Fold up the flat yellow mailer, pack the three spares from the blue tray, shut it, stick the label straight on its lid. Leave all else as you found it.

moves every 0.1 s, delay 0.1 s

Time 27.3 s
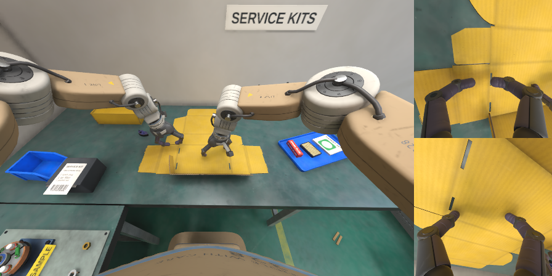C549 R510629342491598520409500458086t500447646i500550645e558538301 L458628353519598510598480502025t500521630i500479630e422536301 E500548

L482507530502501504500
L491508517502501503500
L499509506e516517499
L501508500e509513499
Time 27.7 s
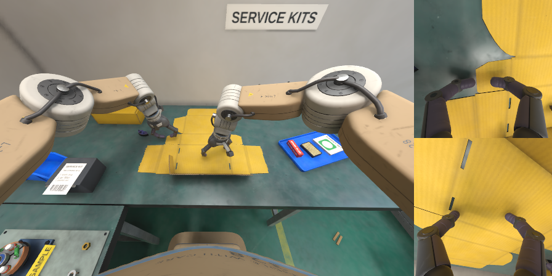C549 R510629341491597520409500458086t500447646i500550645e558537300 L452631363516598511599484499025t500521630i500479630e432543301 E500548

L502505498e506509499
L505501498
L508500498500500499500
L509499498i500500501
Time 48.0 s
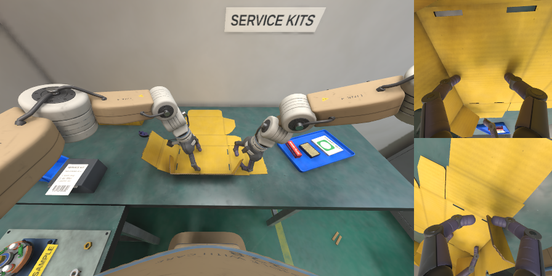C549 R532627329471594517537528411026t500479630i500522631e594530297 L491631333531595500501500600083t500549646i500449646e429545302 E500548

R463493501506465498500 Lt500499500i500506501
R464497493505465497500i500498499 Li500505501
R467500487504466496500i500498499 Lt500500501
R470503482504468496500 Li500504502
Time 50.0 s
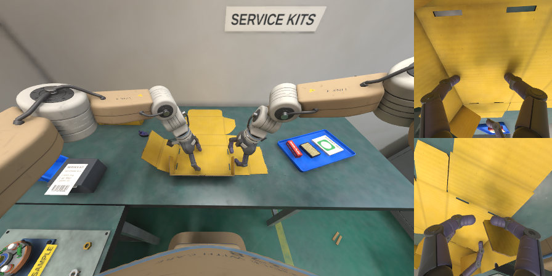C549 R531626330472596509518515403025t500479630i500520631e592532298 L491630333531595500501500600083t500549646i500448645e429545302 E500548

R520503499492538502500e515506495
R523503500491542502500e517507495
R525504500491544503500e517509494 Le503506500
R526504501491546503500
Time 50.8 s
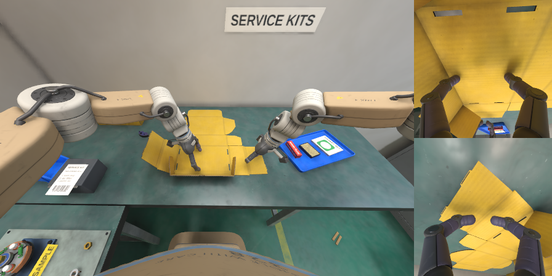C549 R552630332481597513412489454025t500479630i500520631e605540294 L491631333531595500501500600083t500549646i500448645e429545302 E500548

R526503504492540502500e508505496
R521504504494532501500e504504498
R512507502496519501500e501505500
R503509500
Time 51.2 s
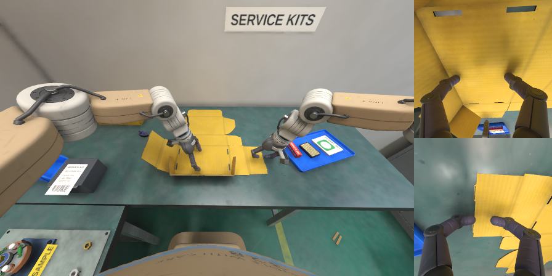C549 R561632334484598512401485498025t500479630i500520631e608541292 L491631333531595500501500600083t500549646i500448645e429545302 E500548

R498507499500501500500
R497504500
R495501499
R493499499500500501500
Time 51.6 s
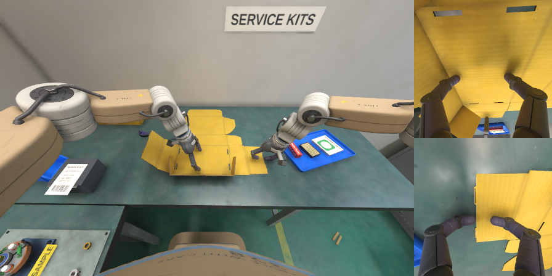C549 R561635334484598512401484501025t500479630i500520631e607543292 L491631333531595500501500600083t500549646i500448645e429545302 E500548

R491499499
R491499500500500502500
R493498500500499505500t500502499
R494496500500499508500t500504499
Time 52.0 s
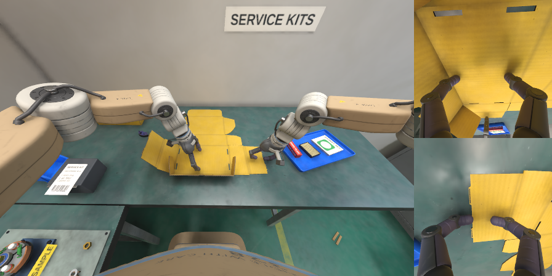C549 R559634334481598512402481501029t500474631i500520631e607543292 L491631333531595500501500600083t500549646i500448645e429545302 E500548

R495494500500500510500t500506498
R495492500501500511500t500508498
R494490500501500510500t500509497
R493488500501499509500t500511496
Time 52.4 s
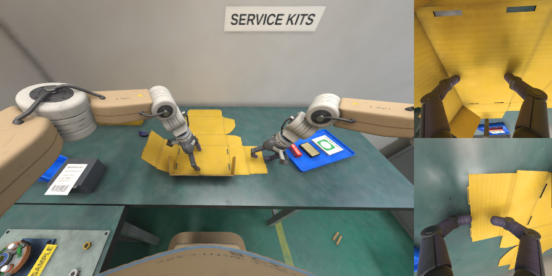C549 R558632334470595512405470501031t500473632i500520631e612544289 L491631333531595500501500600083t500549646i500448645e428545302 E500548

R491487500501499507500t500512495
R490487500500499507500t500514495
R488487500500499508500t500515495
R487487500501499508500t500515495
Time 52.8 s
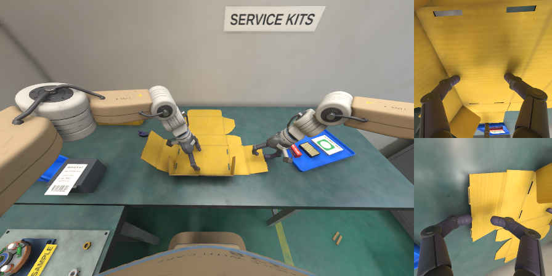C549 R557628334462592512408462501030t500474631i500520631e615544286 L490631333531595500501500600083t500549646i500448645e428545302 E500548

R486489500501500508500t500515495
R486492500500500507500t500513496
R488496499
R494499499500499501500t500502504
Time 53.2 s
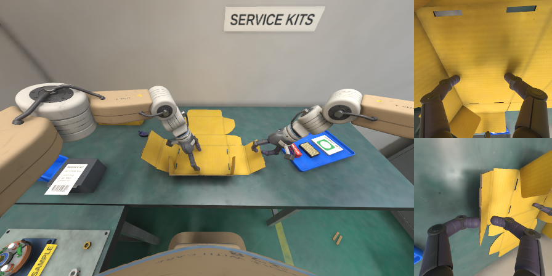C549 R555623335454588512411454501015t500489622i500520631e618543285 L491631333531595500501500600083t500549646i500448645e428545302 E500548

R504501499500499496500t500497506
R513504499500500491500t500494508
R515513500500500487500t500492508
R513520500500500485500t500492505
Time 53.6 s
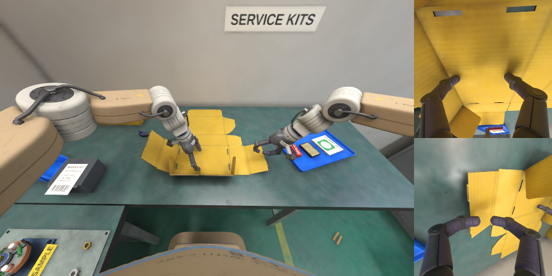C549 R559624334461591512408461501017t500486628i500520631e618542285 L491631333531595500501500600083t500549646i500448645e429545302 E500548

R507514499500500490500t500494502
R502504499t500496500
hold
Rt500499499
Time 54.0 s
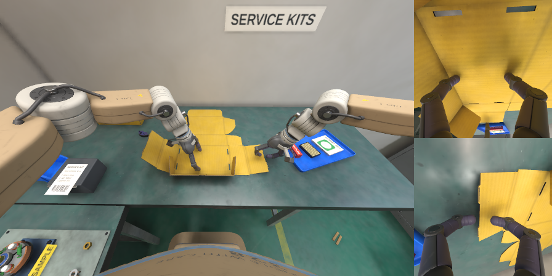C549 R562630334472595512404472501025t500479631i500520631e614543288 L491631333531595500501500600083t500548646i500448645e429545302 E500548

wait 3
R498499500
hold
R498499499
hold
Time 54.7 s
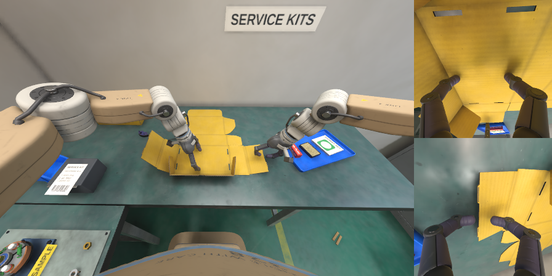C549 R561630334472595512404472501025t500479630i500520631e614543288 L491631333531595500501500600083t500548646i500448645e429545302 E500548

hold
R496507499500500497500e492499505
R492514499500500494500
R488510500
R488502499
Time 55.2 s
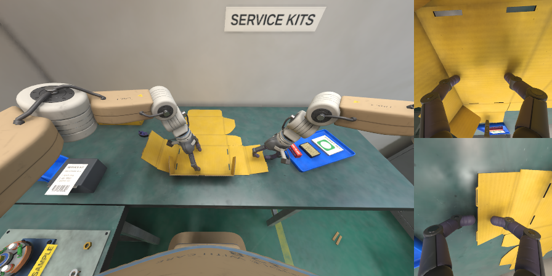C549 R559634334477597512403477500025t500479630i500520630e609544291 L491631333531595500501500600083t500548646i500448645e429545302 E500548

R490492499501500505500t500501500
R492483499501500511500
R492473500500500514500
R488465500500500514500
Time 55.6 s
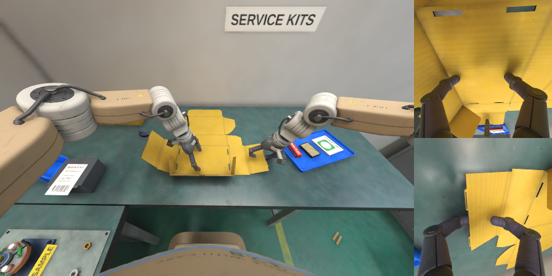C549 R556631334470595513405470501025t500478630i500520630e612544289 L491631333531595500501500600083t500548646i500448645e429545302 E500548

R481458500500500514500t500501499
R473457499500500512500
R465459499500500508500
R458463500500499504500t500502499e482483513
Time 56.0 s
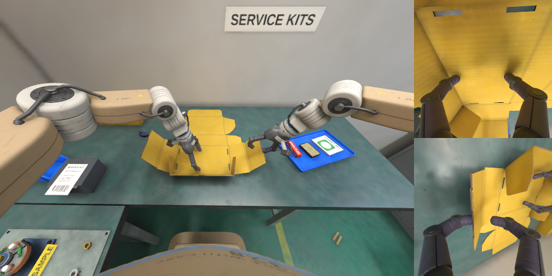C549 R548615334453587513412452501026t500478630i500520630e616540286 L491631333531595500501500600083t500549646i500448645e429545302 E500548

R453472500500499499500
R449479500500500495500
R449490499500500493500
R451495499500500492500t500501500
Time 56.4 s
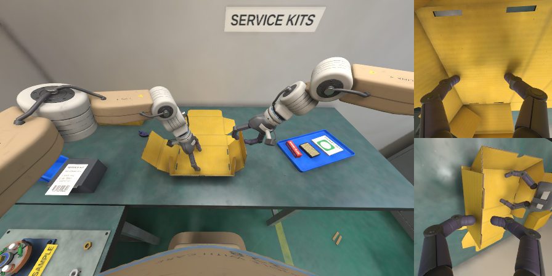C549 R529603335453587512412452500025t500479630i500520630e605534293 L491631333531595500501500600083t500549646i500448645e429545302 E500548

R469499499500500494500
hold
hold
hold
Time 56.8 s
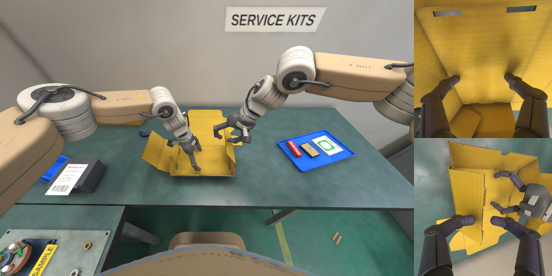C549 R517602335460591512409459500024t500480630i500520630e591531299 L491631333531595500501500600083t500549646i500448645e429545302 E500548

hold
Rt500499501
hold
R500500500
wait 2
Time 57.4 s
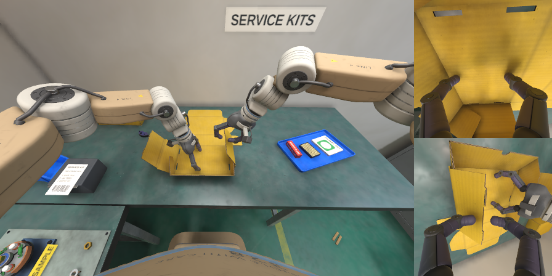C549 R517602335460591512409459500024t500479630i500520630e591531299 L491631333531595500501500600083t500549646i500448645e429545302 E500548

hold
R520498498499500501500
R541498498498500502500
R553502498499500503500t500499500
R552508499e540506481
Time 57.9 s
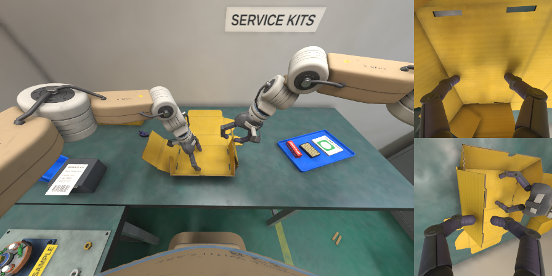C549 R525602334458590511409458501025t500479630i500520630e599532296 L492631333531595500501500600083t500549646i500448645e429545302 E500548

R549514499e534506482
R543514499e527505484
R538505499499500498500
R531494502499500496500t500501500
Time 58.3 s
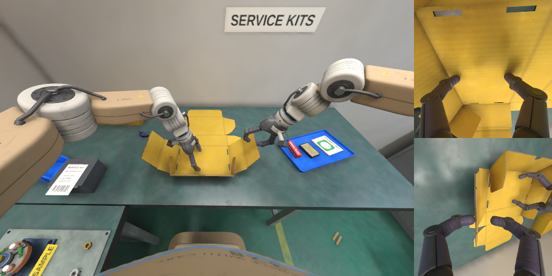C549 R548608334457589511410456501025t500478630i500520630e615534287 L491631333531595500501500600083t500549646i500448645e429545302 E500548

R512488517500500494500
R492487534500500493500
R479491546500500491500
R476498551500500490500
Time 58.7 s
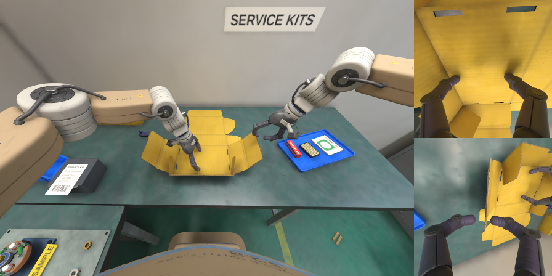C549 R552604342463592510407462501025t500479630i500520630e608530291 L491631333531595500501500600083t500549646i500448645e429545302 E500548

R477515547501501488500
R480532538502501487500e413517517
R484541523503500489500e433528508
R489540511503500493500e458532502
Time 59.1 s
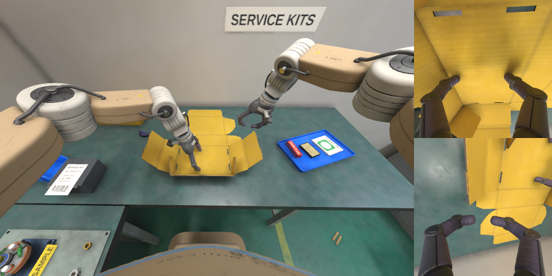C549 R544611360478597509403477501024t500479630i500520630e575531301 L491631333531595500501500600083t500548646i500448645e429545302 E500548

R495536502502501496500
R497529499
R498523498
R498521497
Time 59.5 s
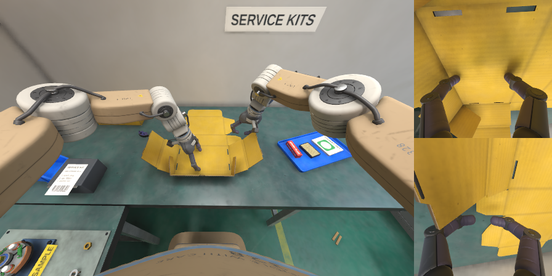C549 R541627363484598512401484501024t500479630i500520630e563544301 L491631333531595500501500600083t500548646i500448645e429545302 E500548

R499518497
R499513498
R499509498
R498505499
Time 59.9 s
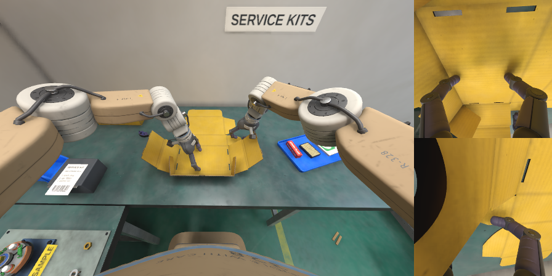C549 R541634363484598512401484501024t500479630i500520630e561549301 L491631333531595500501500600083t500548646i500448645e429545302 E500548

R497501498
R494500498500500501500
R492499498t500499500
R491499498500499502500
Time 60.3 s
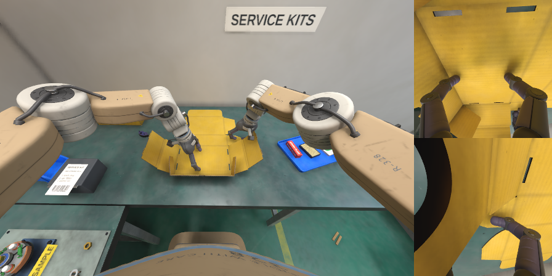C549 R540635363484598512401484501025t500478630i500520630e560550301 L491631333531595500501500600083t500548646i500448645e429545302 E500548

R493499497500499505500t500502500
R495497497500500509500t500505499
R496495497500500510500
R496492498500499511500t500508498
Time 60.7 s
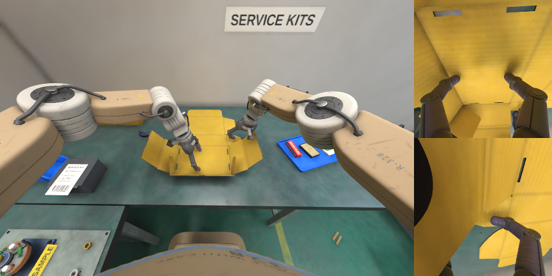C549 R538634364477597512403477501030t500473631i500520630e565549301 L491631333531595500501500600083t500549646i500448645e429545302 E500548

R495488498500499513500t500509498
R494485498500500514500t500511497
R491482498500500515500t500512496
R486480498501499515500t500513495
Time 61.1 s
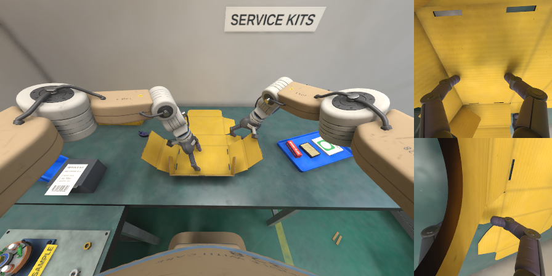C549 R538630363464592512407463501030t500473632i500520630e573547302 L491631333531595500501500600084t500548646i500448645e429545302 E500548

R480480498501499513500t500513495
R475483497500499509500t500512497
R471489497
R471493497t500500505
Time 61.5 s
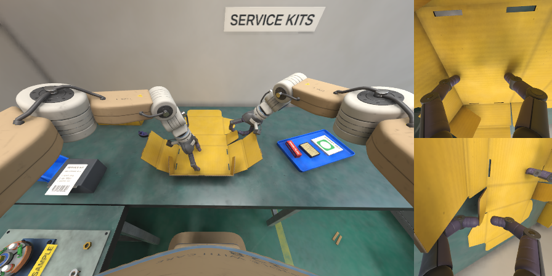C549 R533622364449585513414449501017t500487623i500520630e580546301 L491631333531595500501500600083t500549646i500448645e428545302 E500548

R472491500501500499500t500498503
R472492500501501496500t500496503
R471498499502501496500t500495502
R469505499503502498500t500495502
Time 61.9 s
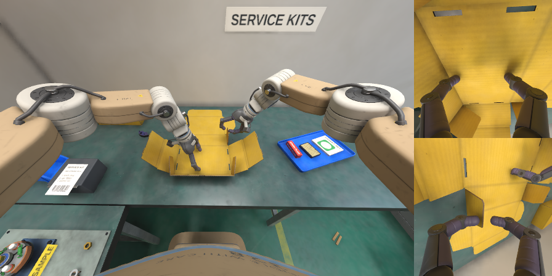C549 R520619364451586513413451501020t500484629i500520630e570544302 L491631333531595500501500600083t500548646i500448645e429545302 E500548

R473511499504502500500t500496501
R476515499504502500500t500496501
R482516499503502500500
R486516498503502500500
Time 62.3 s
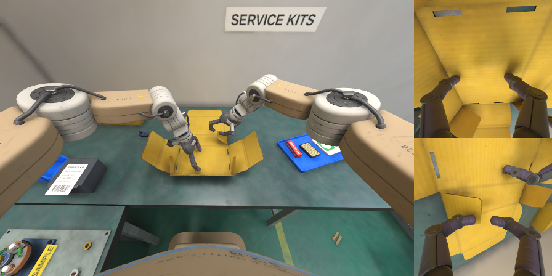C549 R509625364452586518413451501025t500479631i500520630e564549301 L491631333531595500501500600083t500548646i500448645e429545302 E500548

R493510498
hold
R500499499
hold
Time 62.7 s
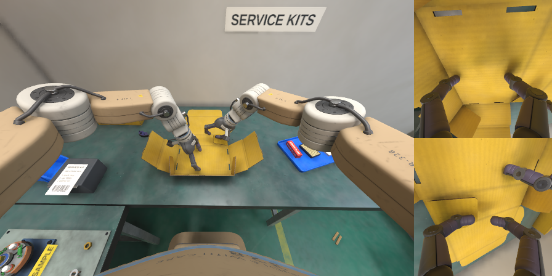C549 R507628364453586521413451501025t500478631i500520630e563551301 L491631333531595500501500600083t500549646i500448645e429545302 E500548

R501498499t500506499i500495500
R507491501500500498500
R515483502500500496500t500506499i500495500
R523483502500500493500t500503500i500495500
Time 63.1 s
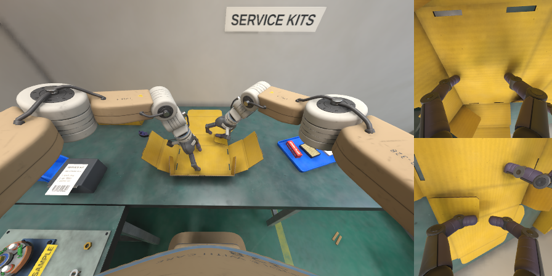C549 R510625365455587521411454501015t500484630i500516630e564548301 L492631333531595500501500600083t500548646i500448645e429545302 E500548

R526488501500500490500i500495500
R527495500500500486500t500502500i500495500
R525500499500500484500t500503500i500495500
R521504499499500484500t500500499i500497499
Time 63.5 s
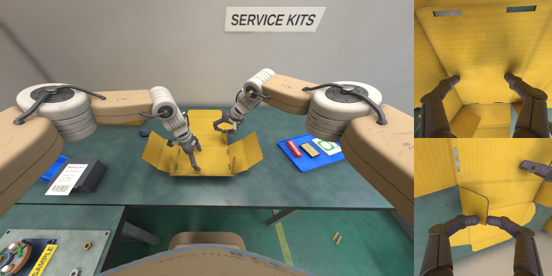C549 R520623365469593521405468501010t500486630i500512631e564544302 L491631333531595500501500600083t500549646i500448645e429545302 E500548

R516505499499500485500t500505497i500490495
R510505497500500487500t500510494i500484490
R506503497501500489500t500512493i500483488
R502500498500500493500t500510495i500486491
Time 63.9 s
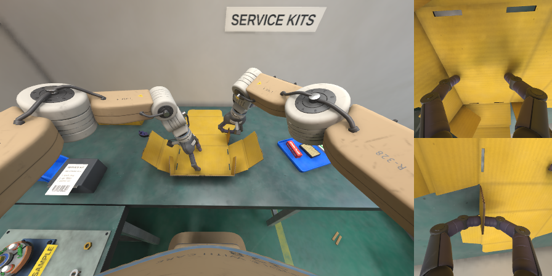C549 R526625366487597521401487501000t500490628i500505628e552544299 L492631333531595500501500600083t500548646i500448645e429545302 E500548

R500500497t500510495i500485491e493501498
R501499495e508493504
R502497492t500511494i500484490
R501494488499500500500
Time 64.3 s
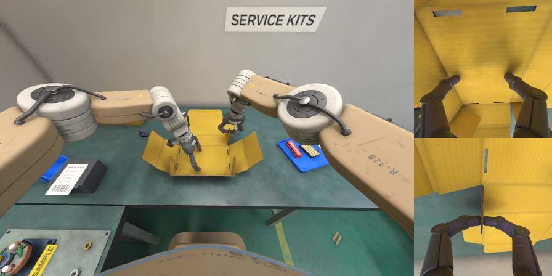C549 R527625365492598521400491501000t500491628i500506628e549544299 L492631333531595500501500600083t500548646i500448645e429545302 E500548

R500492484
R500492479498500500500
R500493476
R500495474497500500500
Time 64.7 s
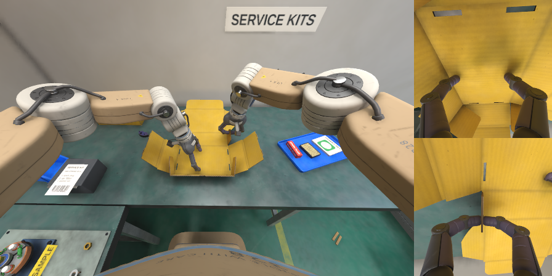C549 R526621360492598520400492501000t500491629i500506629e558538300 L492631333531595500501500600083t500548646i500448645e429545301 E500548

R500498473
R500501474497500501500
R500505474497500501500
R500508476497500500500
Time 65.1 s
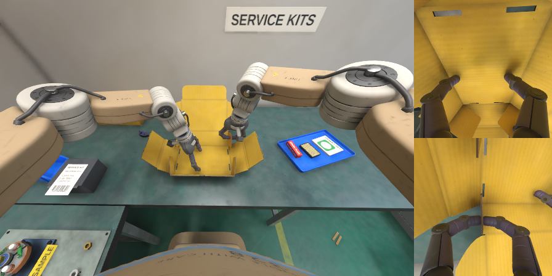C549 R526621349491598517400491501000t500491629i500506629e569536302 L492631333531595500501500600083t500548646i500448645e429545302 E500548

R501510479497500500500
R501510482
R501510485498500500500
R501507490
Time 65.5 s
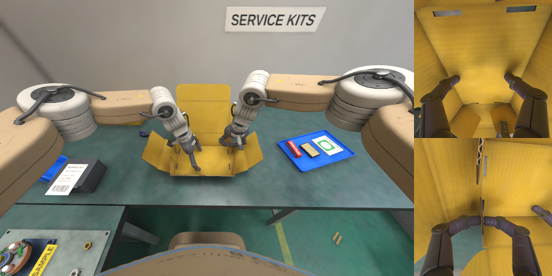C549 R526624343491598515400491500000t500491629i500506629e572537302 L492631333531595500501500600083t500548646i500448645e429545302 E500548

R501505493
R501503496
R501502497
hold
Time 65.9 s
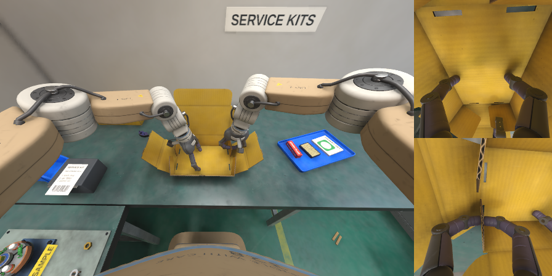C549 R526626341492599514400492500000t500491630i500506629e572538302 L492631333531595500501500600083t500548646i500448645e429545302 E500548

hold
R501502498 L499497496
R501503498 L499483495t500506501i500498502
L501466495t500514502i500487502
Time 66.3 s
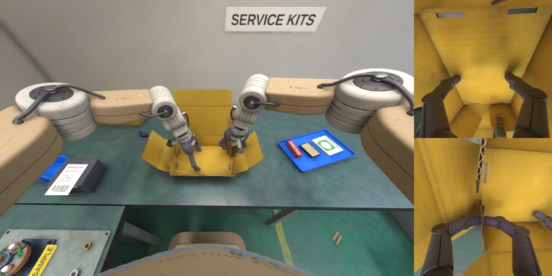C549 R526626341492599514400492500000t500491629i500506628e572538302 L491630332531595500501500600083t500550646i500450646e429544301 E500548

R501503498 L500457494t500522501i500478501
Rt500511492i500484491 L500454493t500520499i500481499
L498456493
R502502499 L493464491502499501500i500496499
